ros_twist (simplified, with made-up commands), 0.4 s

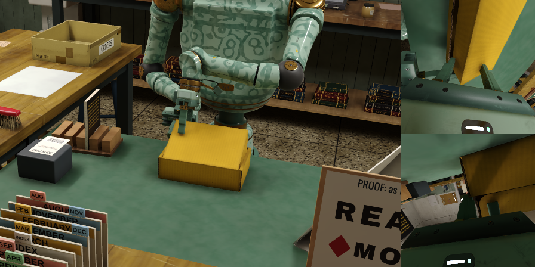R 427 -106 80, 98 1 -18, -1 100 1, 0. L 450 -58 115, 35 0 -94, 94 2 35, 59. Base. Camera 2016 378 839, -88 -22 -41, -26 96 5

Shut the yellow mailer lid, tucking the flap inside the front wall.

right_twist: {linear: {x: 0.000, y: 0.000, z: 0.000}, angular: {x: 0.00, y: 0.00, z: 0.00}}
right_gripper: {position: 0.000}
left_twist: {linear: {x: -0.020, y: 0.000, z: -0.023}, angular: {x: 0.00, y: -0.03, z: 0.00}}
left_gripper: {position: 0.071}
cmd_vel: {linear: {x: 0.000, y: 0.000}, angular: {z: 0.000}}
